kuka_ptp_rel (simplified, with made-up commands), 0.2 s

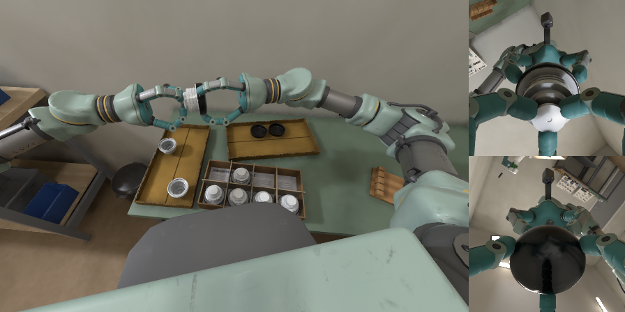R joints 67 48 -69 111 -37 36 7, 462 -9 330, 0 100 0, -100 0 0, 68, tips 0 -41 145, 37 22 146, -35 22 145. L joints 75 53 -79 112 -26 36 -2, 460 34 330, 2 -100 -3, 100 2 0, 22, tips 0 21 130, 16 -9 129, -16 -8 129. Torso joints 388. Base. Camera 98 -14 592, 57 -11 -81, -19 -98 0

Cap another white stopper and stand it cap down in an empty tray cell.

R: PTP_REL {A1 0.03, A2 0.17, A3 0.13, A4 -0.07, A5 0.05, A6 0.29, A7 -0.07}
R: GRIP(53.1)
L: PTP_REL {A1 -0.01, A2 0.20, A3 0.13, A4 -0.12, A5 -0.05, A6 0.40, A7 -0.08}
L: GRIP(7.5)
